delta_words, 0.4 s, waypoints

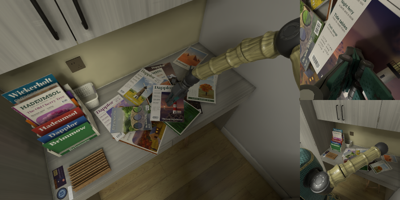R 57 874 566, -58 79 -20, 74 61 28, 0. Base. Camera 909, -6 83 56, 100 7 0

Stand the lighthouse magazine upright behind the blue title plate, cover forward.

R right 58 down 6 near 57 tipaway 0 B500500500
